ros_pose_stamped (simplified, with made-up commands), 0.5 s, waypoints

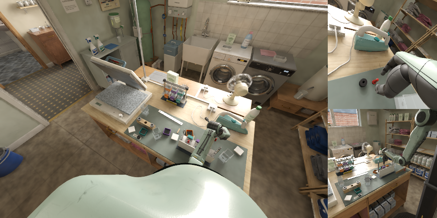R 667 -104 93, 2 3 -100, 68 -74 -1, 21, tips 19 28 148, 20 84 150, 7 52 89, -13 49 80. Base. Camera 95 40 944, 54 33 -78, 53 -85 0
pose: {position: {x: 0.6668, y: -0.1041, z: 0.0930}, orientation: {x: -0.931, y: -0.364, z: -0.013, w: 0.009}}
gripper: {position: 0.0206}
thumb: {thumb_x: 0.0194, thumb_y: 0.0284, thumb_z: 0.1482}
index: {index_x: 0.0200, index_y: 0.0841, index_z: 0.1501}
middle: {middle_x: 0.0075, middle_y: 0.0522, middle_z: 0.0892}
ring: {ring_x: -0.0133, ring_y: 0.0488, ring_z: 0.0798}
base: {forward: 0.0000, left: 0.0000, turn_left: 0.000}

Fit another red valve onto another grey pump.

pose: {position: {x: 0.6748, y: -0.1132, z: 0.0790}, orientation: {x: -0.948, y: -0.318, z: -0.003, w: 0.002}}
gripper: {position: 0.0209}
thumb: {thumb_x: 0.0196, thumb_y: 0.0276, thumb_z: 0.1486}
index: {index_x: 0.0197, index_y: 0.0844, index_z: 0.1501}
middle: {middle_x: 0.0083, middle_y: 0.0521, middle_z: 0.0890}
ring: {ring_x: -0.0132, ring_y: 0.0487, ring_z: 0.0795}
